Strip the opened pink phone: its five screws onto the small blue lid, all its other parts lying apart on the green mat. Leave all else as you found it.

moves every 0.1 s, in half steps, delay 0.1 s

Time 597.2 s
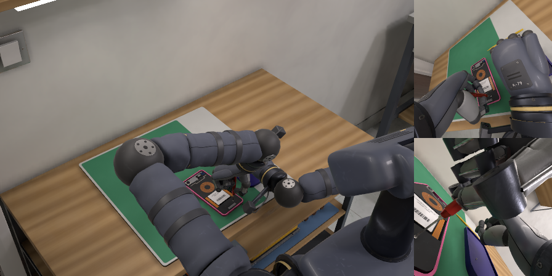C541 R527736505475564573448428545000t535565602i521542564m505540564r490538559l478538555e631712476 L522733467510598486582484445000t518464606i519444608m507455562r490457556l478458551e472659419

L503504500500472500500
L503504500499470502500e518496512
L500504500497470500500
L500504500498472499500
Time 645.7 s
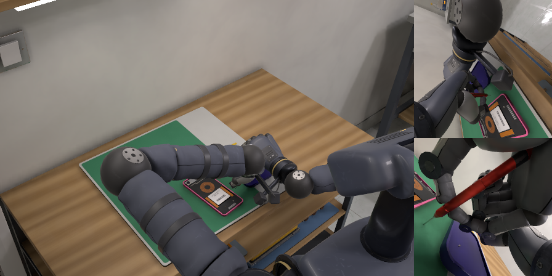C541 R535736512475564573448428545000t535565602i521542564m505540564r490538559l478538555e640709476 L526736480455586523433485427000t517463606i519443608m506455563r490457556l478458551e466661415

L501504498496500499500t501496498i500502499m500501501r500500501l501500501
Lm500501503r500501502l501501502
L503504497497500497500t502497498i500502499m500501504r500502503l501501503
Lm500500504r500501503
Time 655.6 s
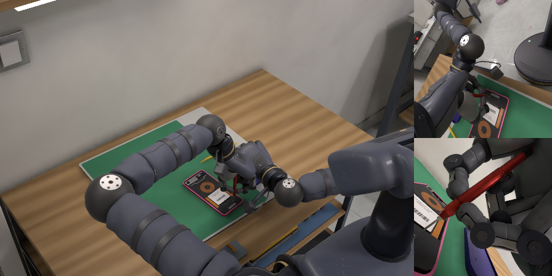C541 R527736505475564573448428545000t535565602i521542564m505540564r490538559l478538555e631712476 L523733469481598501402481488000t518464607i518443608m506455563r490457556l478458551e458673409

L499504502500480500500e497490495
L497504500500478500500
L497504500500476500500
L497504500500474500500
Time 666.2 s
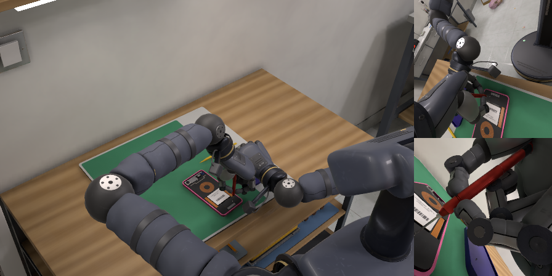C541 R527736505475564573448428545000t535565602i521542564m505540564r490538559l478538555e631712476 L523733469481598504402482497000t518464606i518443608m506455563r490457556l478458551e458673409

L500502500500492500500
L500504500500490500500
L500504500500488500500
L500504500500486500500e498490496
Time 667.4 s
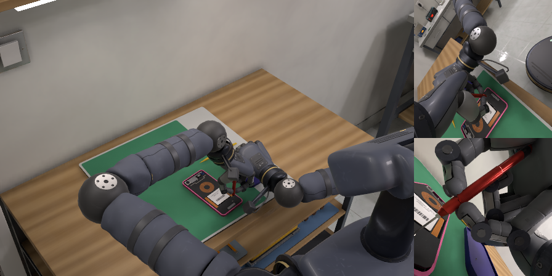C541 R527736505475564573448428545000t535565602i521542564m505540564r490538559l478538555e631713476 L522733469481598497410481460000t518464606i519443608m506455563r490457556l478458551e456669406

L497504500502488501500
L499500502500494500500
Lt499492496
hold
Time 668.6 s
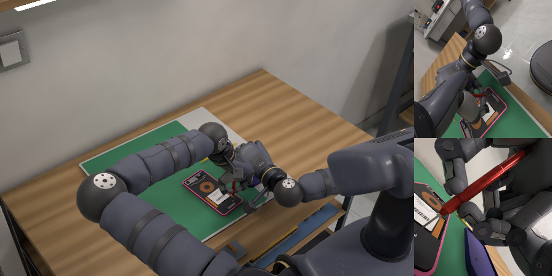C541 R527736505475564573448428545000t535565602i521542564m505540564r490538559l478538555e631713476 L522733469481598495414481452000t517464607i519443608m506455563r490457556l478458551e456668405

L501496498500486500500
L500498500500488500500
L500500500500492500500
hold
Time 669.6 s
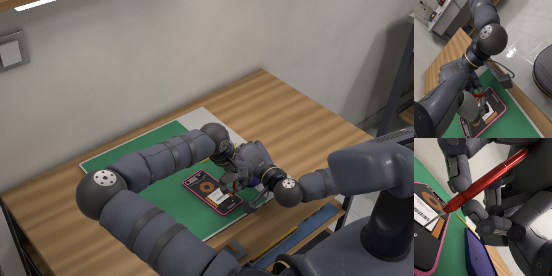C541 R527736505475564573448428545000t535565602i521542564m505540564r490538559l478538555e631712476 L522732469481598494417481448000t517464607i519443608m506455563r490457556l478458551e456666405

L503500500500564500500
L501500498498564499500e512524520
L500500500500558500500
L500500500500544500500
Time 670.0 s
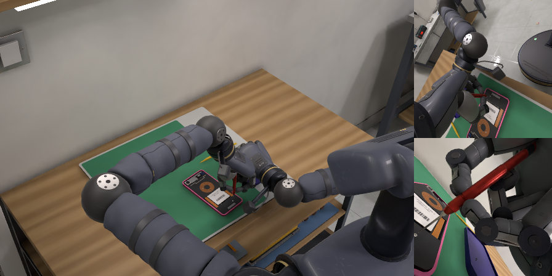C541 R527736505475564573448428545000t535565602i521542564m505540564r490538559l478538555e631712476 L522732469481598503403481487000t517464607i519443608m506455563r490457556l478458551e457671408

L501502498500528500500
hold
L500500500500500500500
L499500502500492500500
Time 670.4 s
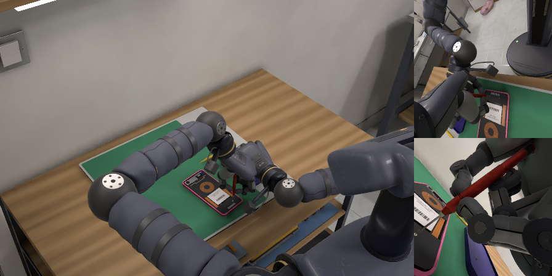C541 R527736505475564573448428545000t535565602i521542564m505540564r490538559l478538555e631712476 L523733469482598507402481510000t517464607i519443608m506455563r490457556l478458551e459674410

L499500502500488500500e497490495
L500502500500488500500
L501502498500488500500
L501502498500488500500
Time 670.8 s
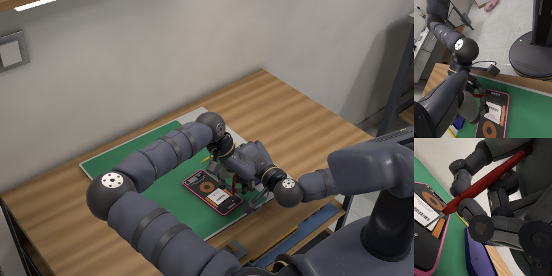C541 R527736505475564573448428545000t535565602i521542564m505540564r490538559l478538555e631712476 L523733469482598506402481503000t517464607i519443608m506455563r490457556l478458551e459673410

L500500500500488500500
L498500499500488500500
L498502499500488500500
hold
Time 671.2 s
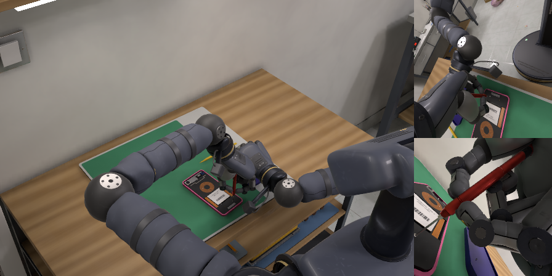C541 R527736505475564573448428545000t535565602i521542564m505540564r490538559l478538555e631712476 L523733469481598504402481494000t517464607i519443608m506455563r490457556l478458551e458672409

hold
hold
Lt500493496
L499502502t501492496i501505498
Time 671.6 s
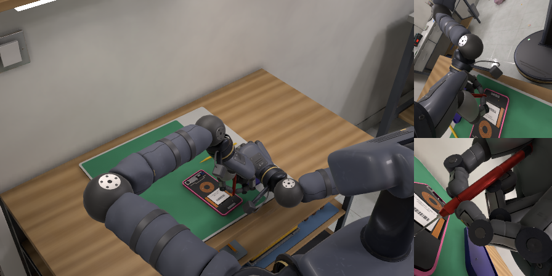C541 R527736505475564573448428545000t535565602i521542564m505540564r490538559l478538555e631712476 L523733469481598504402481491000t517464607i519443608m506455563r490457556l478458551e458672408

L499502502500496500500i501506497
hold
L499502502500496500500
Lt500492496
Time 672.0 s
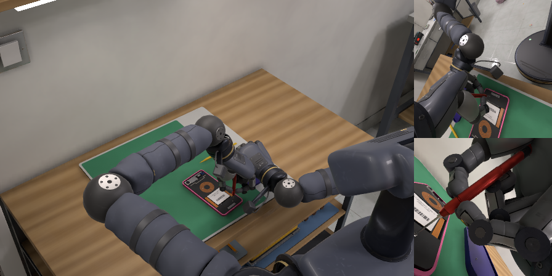C541 R527736505475564573448428545000t535565602i521542564m505540564r490538559l478538555e631712476 L523733469481598503402481490000t518464607i519443608m506455563r490457556l478458551e457672408

hold
hold
hold
L499502502502494501500
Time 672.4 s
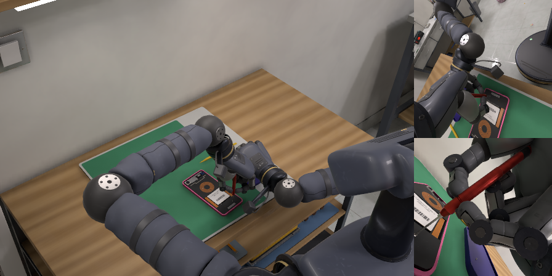C541 R527736505475564573448428545000t535565602i521542564m505540564r490538559l478538555e631712476 L522733469481598503402482488000t518464607i519443608m506455563r490457556l478458551e457672408

L499502502502490501500
L499504502500484500500
L499504502500480500500
L498504499500474500500e495486491
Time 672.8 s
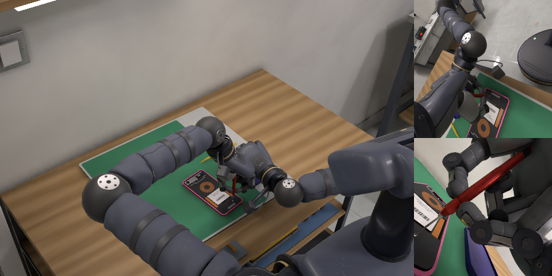C541 R527736505475564573448428545000t535565602i521542564m505540564r490538559l478538555e631712476 L522733469481598502404481481000t518464607i519443608m506455563r490457556l478458551e457671408

L498504499500470500500
L497504500500468500500
L497504500500468500500
L500504500500468500500
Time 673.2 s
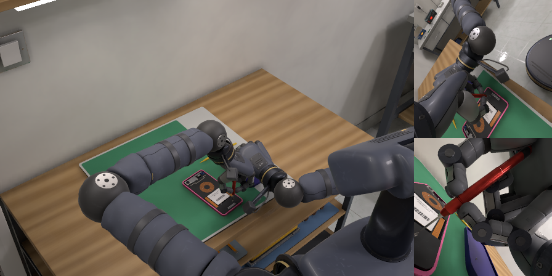C541 R527736505475564573448428545000t535565602i521542564m505540564r490538559l478538555e631712476 L522733469481598498410481461000t518464607i519443608m506455563r490457556l478458551e456668406

L499504502500468500500
L497504500500468500500e501482496
L498504499500468500500
L500504500500468500500
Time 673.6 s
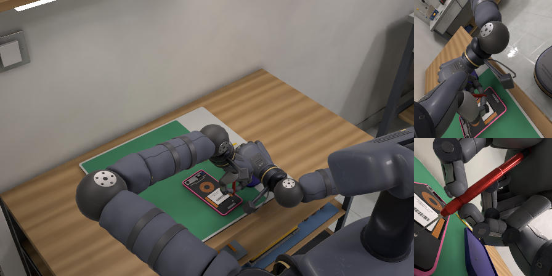C541 R527736505475564573448428545000t535565602i521542564m505540564r490538559l478538555e631713476 L522733469482598493421482441000t518464607i519443608m506455563r490457556l478458551e456665405

L499504502500468500500
L500504500500474500500
L500504500500482500500
hold
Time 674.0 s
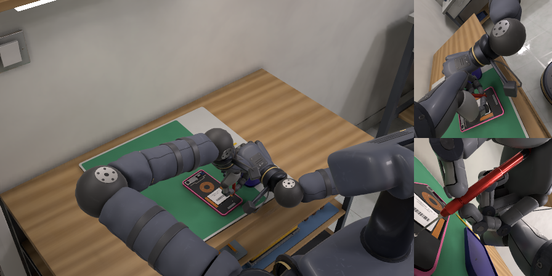C541 R527736505475564573448428545000t535565602i521542564m505540564r490538559l478538555e631713476 L522733469484598490436482425000t518464607i519443608m506455563r490457556l478458551e456663404

hold
hold
L500504500499496502500
L500504500499490502500
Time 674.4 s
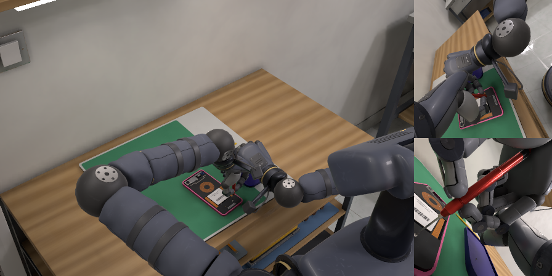C541 R527736505475564573448428545000t535565602i521542564m505540564r490538559l478538555e631713476 L522733469484598489439482423000t518464607i519443607m506455563r490457556l478458551e456662404

L498504499500484500500
L498504499500480500500e504488501
L498504499500474500500
L500504500500470500500
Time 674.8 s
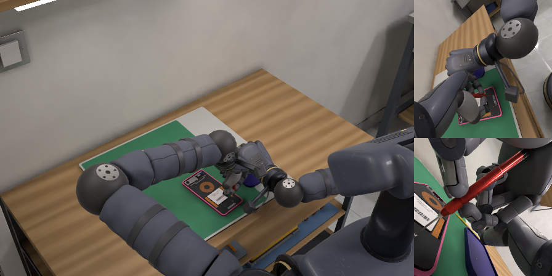C541 R527736505475564573448428545000t535565602i521542564m505540564r490538559l478538555e631713476 L522733469486598487448482417000t518464607i519443608m506455563r490457556l478458551e457661404

L500504500500470500500
L498504499499470502500
L498504499499468502500
L500504500500468500500
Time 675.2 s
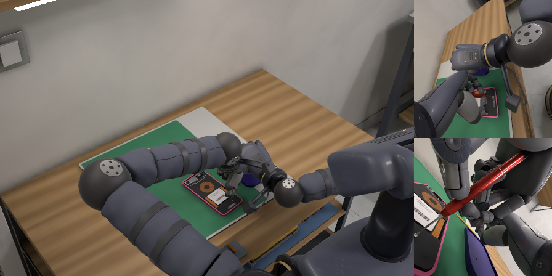C541 R527736505475564573448428545000t535565602i521542564m505540564r490538559l478538555e631713476 L522733469489598484468481407000t518464607i519443608m506455563r490457556l478458551e458659405

L500504500500470500500t501491495i501505498
L498504499500470500500e512488510
L500504500500468500500
L500504500499468502500
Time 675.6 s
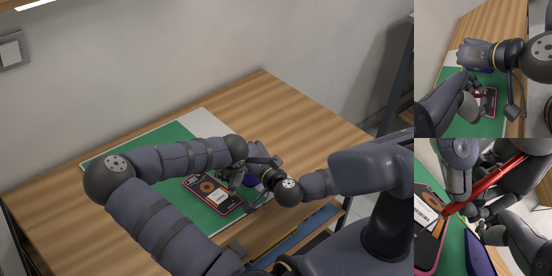C541 R527736505475564573448428545000t535565602i521542564m505540564r490538559l478538555e631712476 L522733468493598482490482402000t518464607i519443608m506455563r490457556l478458551e460657407

L500504500499468502500
L498504499500468500500
L498504499500470500500
L500504500500470500500
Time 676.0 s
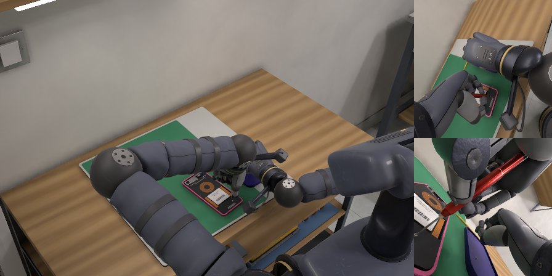C541 R527736505475564573448428545000t535565602i521542564m505540564r490538559l478538555e631713476 L522733468497598481513481403000t518464606i519443608m506455563r490457556l478458551e463656410

L500504500500468500500
L500504500500468500500
L500504500499468502500
L500504500499470502500e518494515
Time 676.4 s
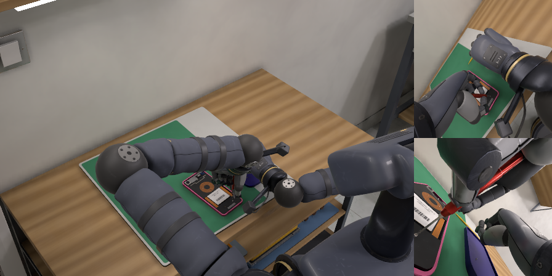C541 R527736505475564573448428545000t535565602i521542564m505540564r490538559l478538555e631712476 L522733468502598481535482408000t518464606i519443608m506455563r490457556l478458551e465656412

L500504500500470500500
L498504499500468500500
L500504500500468500500
L500504500500468500500
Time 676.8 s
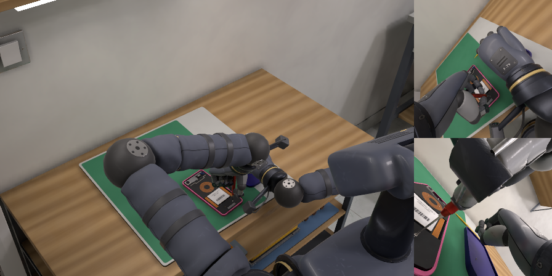C541 R527736505475564573448428545000t535565602i521542564m505540564r490538559l478538555e631713476 L522733468506598482555482419000t518464606i519443608m506455563r490457556l478458551e468655415

L500504500500470500500
L500504500499470502500e517496514
L500504500497468500500
L500504500500468500500
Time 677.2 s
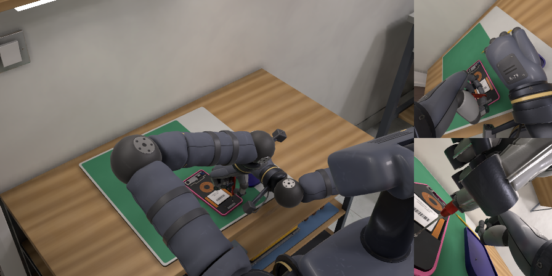C541 R527736505475564573448428545000t535565602i521542564m505540564r490538559l478538555e631712476 L522733468510598483572482433000t518464606i519443608m506455563r490457556l478458551e471655418

L501504498500468500500
L501502498500470500500
L501500498500470500500
L501500498500468500500
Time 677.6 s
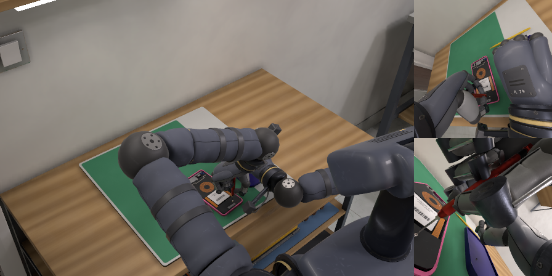C541 R527736505475564573448428545000t535565602i521542564m505540564r490538559l478538555e631712476 L522734468514598486586481452000t518464606i519443608m506455563r490457556l478458551e474656420

L501500498500470500500
L501500498500470500500e514498509
L501500498500470500500
L501500498500470500500
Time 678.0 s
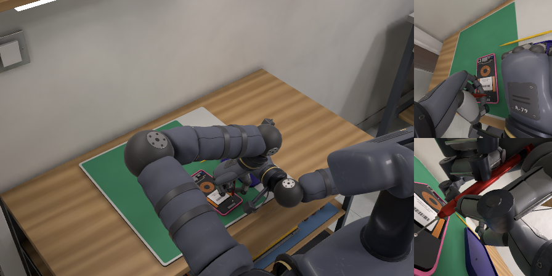C541 R527736505475564573448428545000t535565602i521542564m505540564r490538559l478538555e631712476 L523734468516598490595481474000t518464606i519443608m506455563r490457556l478458551e477656422

L501500498498470499500
L500500500498470499500
L500500500500470500500
L501498498500470500500
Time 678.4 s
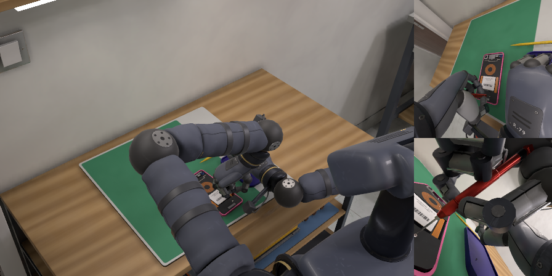C541 R527736505475564573448428545000t535565602i521542564m505540564r490538559l478538555e631712476 L523734468519598493598481496000t518464606i519443608m506455563r490457556l478458551e479657424

L501500498500476500500
L500500500500484500500
hold
L500500500500498500500
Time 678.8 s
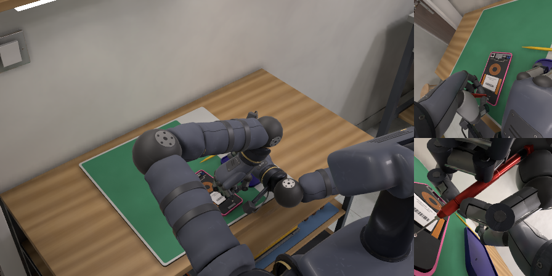C541 R527736505475564573448428545000t535565602i521542564m505540564r490538559l478538555e631712476 L523734468520598497597481514000t518464606i519443608m506455563r490457556l478458551e480658425

hold
hold
hold
L500496500
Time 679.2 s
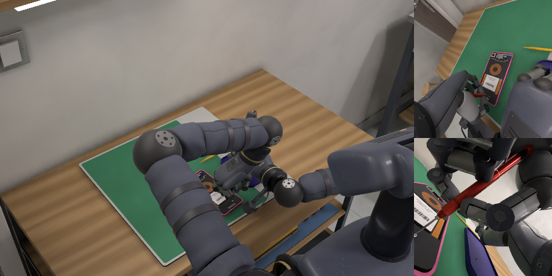C541 R527736505475564573448428545000t535565602i521542564m505540564r490538559l478538555e631713476 L523734468520598497597481515000t518464606i519443608m506455563r490457556l478458551e480658425

L500494500
L500494500
L500494500
L500492500
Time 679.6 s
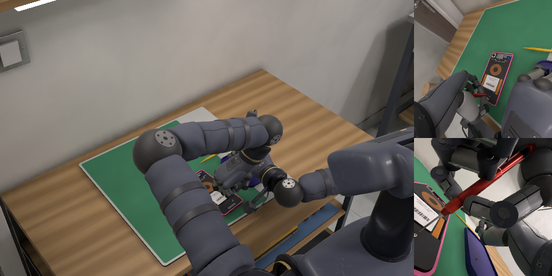C541 R527736505475564573448428545000t535565602i521542564m505540564r490538559l478538555e631713476 L523733468520598497597481515000t518464606i519443608m506455563r490457556l478458551e480658425

L500492500
hold
hold
hold
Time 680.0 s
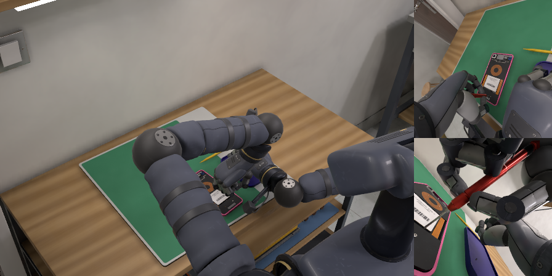C541 R527736505475564573448428545000t535565602i521542564m505540564r490538559l478538555e631713476 L523732468520598497597481515000t518464606i519443608m506455563r490457556l478458551e480657425

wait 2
L500502500499514502500e501492498
L500502500497532500500
L500500500498554499500
L500498500500570500500
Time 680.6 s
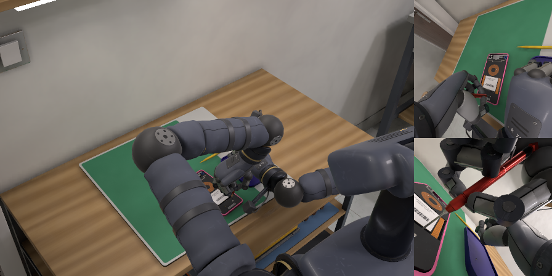C541 R527736505475564573448428545000t535565602i521542564m505540564r490538559l478538555e631712476 L523732468519598493598481499000t518464606i519443608m506455563r490457556l478458551e480656424

L499498502500584500500e472490477
L500498503500594500500
L502498501500598500500e458494466
L502500501501598498500
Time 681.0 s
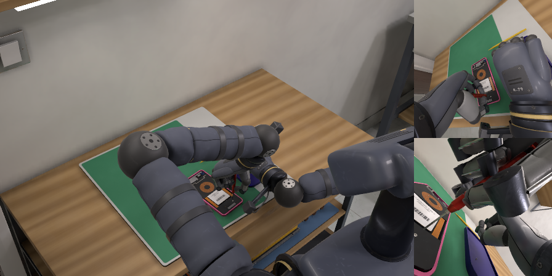C541 R527736505475564573448428545000t535565602i521542564m505540564r490538559l478538555e631712476 L523732468510598483577481439000t518464606i519443608m506455563r490457556l478458551e474655419

L500500500501598498500e454504459
L500500500500598500500
L502498501500598500500
L502500501500598500500e462516464
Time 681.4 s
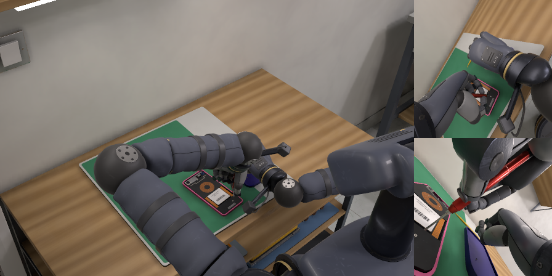C541 R527736505475564573448428545000t535565602i521542564m505540564r490538559l478538555e631712476 L522732468496598480515481403000t518464606i519443608m506455563r490457556l478458551e464656411

L500500500500596500500
L500500500500594500500
L503500500501592498500
L502500501501590498500
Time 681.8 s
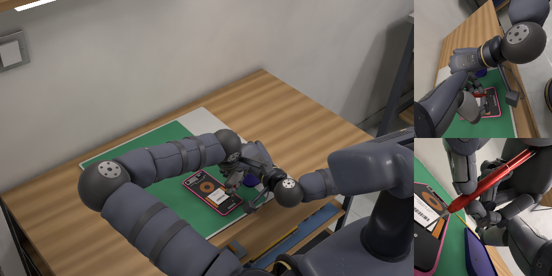C541 R527736505475564573448428545000t535565602i521542564m505540564r490538559l478538555e631712476 L522732469484598487448481417000t518464606i519443608m506455563r490457556l478458551e458660405

L500500500500592500500e490550502
L501502498500596500500
L501502498500592500500
L501502498500580500500
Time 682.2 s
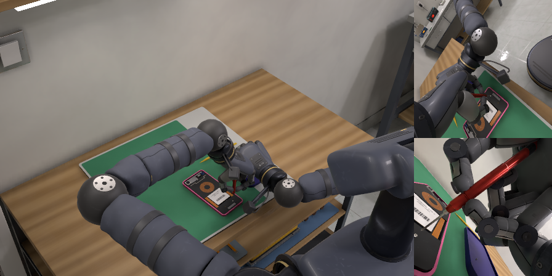C541 R527736505475564573448428545000t535565602i521542564m505540564r490538559l478538555e631712476 L522732469480598500407481470000t518464606i519443608m506455563r490457556l478458551e456670406

L501502498500560500500
L501502498500542500500
L500502500502522501500
L500502500502504501500
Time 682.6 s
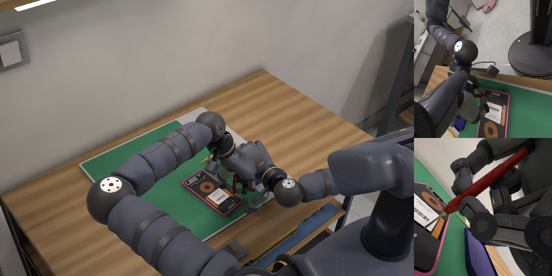C541 R527736505475564573448428545000t535565602i521542564m505540564r490538559l478538555e631712476 L523733469482598508402482509000t518464606i519443608m506455563r490457556l478458551e458675410

L500502500500494500500
L500502500500490500500
L500502500500488500500
L500500500500488500500
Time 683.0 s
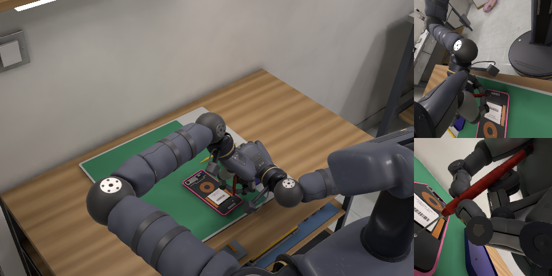C541 R527736505475564573448428545000t535565602i521542564m505540564r490538559l478538555e631712476 L523733469482598508402481505000t518464606i519443608m506455563r490457556l478458551e458676410

L498500499500488500500t501492496
L498500499500486500500
L500502500500486500500e497488495
L500502500500490500500
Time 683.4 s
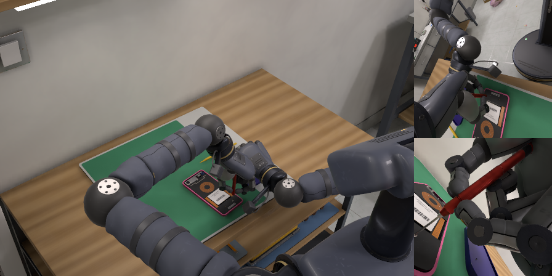C541 R527736505475564573448428545000t535565602i521542564m505540564r490538559l478538555e631712476 L522733469481598506402481495000t518464607i519443608m506455563r490457556l478458551e457675409

L500502500500494500500
hold
hold
hold
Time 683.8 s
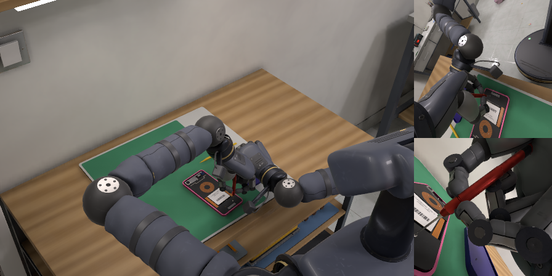C541 R527736505475564573448428545000t535565602i521542564m505540564r490538559l478538555e631712476 L522733469481598505402481491000t518464607i519443608m506455563r490457556l478458551e457674408

L500502500500494500500
L500502500500490500500
L500504500500484500500
L499504502500478500500
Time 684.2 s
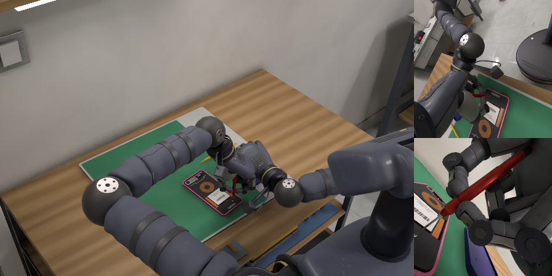C541 R527736505475564573448428545000t535565602i521542564m505540564r490538559l478538555e631712476 L523733469481598504403481486000t518464607i519443608m506455563r490457556l478458551e457674408

L499504502500474500500
L499504502500470500500
L498504499500468500500
L497504500500466500500
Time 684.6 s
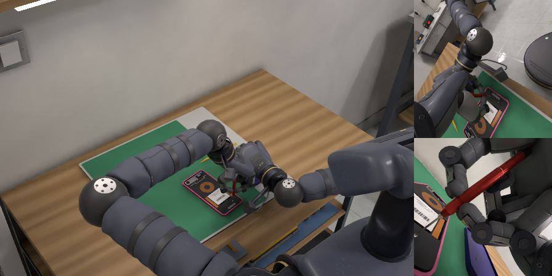C541 R527736505475564573448428545000t535565602i521542564m505540564r490538559l478538555e631712476 L522733469480598500408481466000t518464607i519443608m506455563r490457556l478458551e456672406

L499504502500466500500
L499504502500468500500e498482493
Re497494503 L498504499500468500500
L498504499500466500500
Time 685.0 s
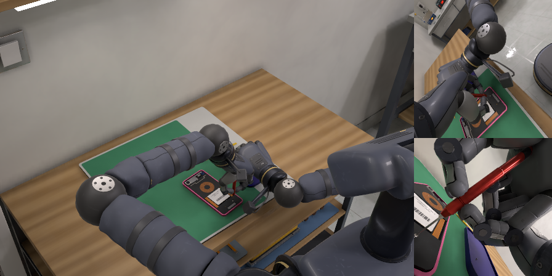C541 R527736505475564573448428545000t535565602i521542564m505540564r490538559l478538555e631713476 L522733469481598495419482445000t518464607i519443608m506455563r490457556l478458551e455669405

L500504500500466500500
L497504500499468502500
L498504499499468502500
L500504500500466500500
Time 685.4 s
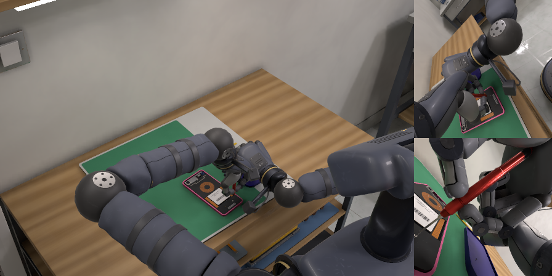C541 R527736505475564573448428545000t535565602i521542564m505540564r490538559l478538555e631712476 L522733469483598490435481427000t518464607i519443608m506455563r490457556l478458551e455666404

L498504499500466500500
L498504499500468500500
L500504500500468500500
L500504500499466502500
